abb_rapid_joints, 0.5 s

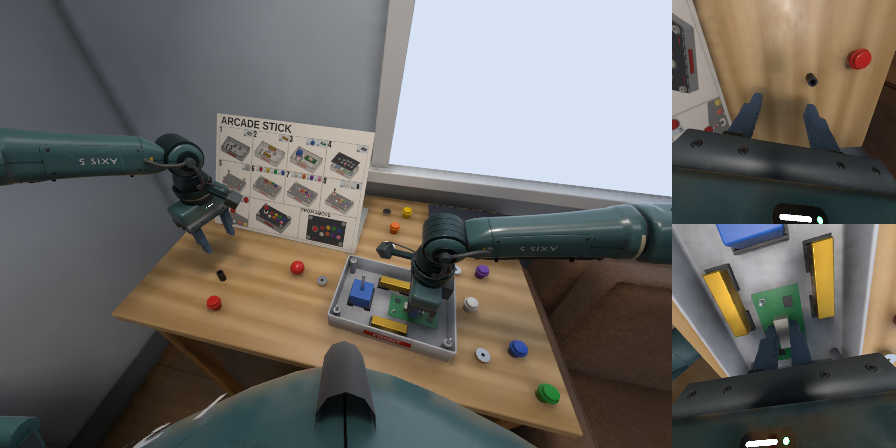R joints 86 42 -110 117 -103 71 3, 374 -153 27, 0 0 -100, 96 -29 0, 15. L joints 106 46 -124 91 -78 68 -81, 498 281 91, 0 0 -100, -87 50 0, 54. Torso joints 363. Base. Camera 112 2 515, 72 2 -69, 3 -100 0
T_ROB_R: MoveAbsJ [86.3,42.5,-110.0,116.6,-103.0,71.3,3.4], vmax, fine, tool0;
T_ROB_R: g_MoveTo 15.1;
T_ROB_L: MoveAbsJ [106.2,46.4,-124.5,91.1,-78.1,67.6,-81.0], vmax, fine, tool0;
T_ROB_L: g_MoveTo 54.3;
Set_torso [362.7];
Set_base [0.0,0.0,0.0];

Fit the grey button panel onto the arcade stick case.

T_ROB_R: g_MoveTo 26.1;
Set_base [-0.1,0.1,0.0];
